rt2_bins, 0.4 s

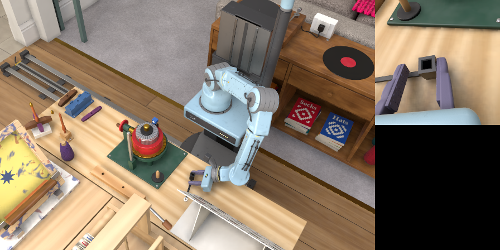R 472 160 22, 34 -86 -38, -93 -37 -1, 42. Base. Camera 1236 607 1423, -53 -35 -77, -58 81 4

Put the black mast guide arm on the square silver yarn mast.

0 128 128 128 128 128 128 253 128 128 128
